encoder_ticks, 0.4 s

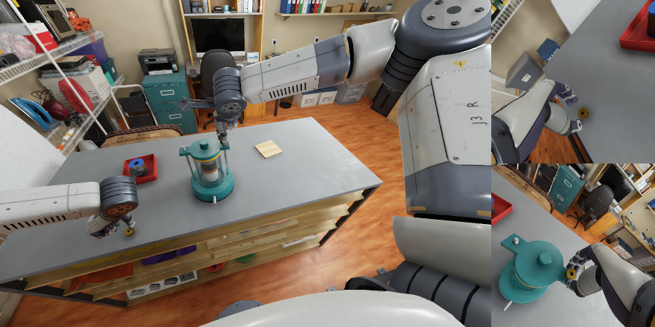R joints 123 25 -119 104 79 -61 83, 581 -66 233, 0 1 -100, 100 -1 0, 16, tips 14 31 124, 24 62 125, 6 63 125, -10 43 56, -22 42 51. L joints 101 49 -123 122 64 -97 150, 449 299 55, -1 0 -100, -26 -97 0, 37, tips 15 -21 125, 23 -73 125, 6 -73 125, -10 -40 66, -21 -39 60. Torso joints 675. Base. Camera 128 -21 568, 68 -18 -71, -26 -97 0
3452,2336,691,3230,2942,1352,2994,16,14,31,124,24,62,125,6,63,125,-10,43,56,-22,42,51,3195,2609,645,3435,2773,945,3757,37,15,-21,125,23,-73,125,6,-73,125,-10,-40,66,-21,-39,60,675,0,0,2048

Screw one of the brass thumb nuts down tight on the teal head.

3426,2162,696,3066,3076,1029,3445,1,17,57,114,21,46,119,5,49,119,-10,43,56,-21,41,51,3197,2609,646,3436,2776,943,3756,37,15,-20,124,23,-73,125,6,-73,125,-10,-40,65,-22,-39,59,673,0,0,2048
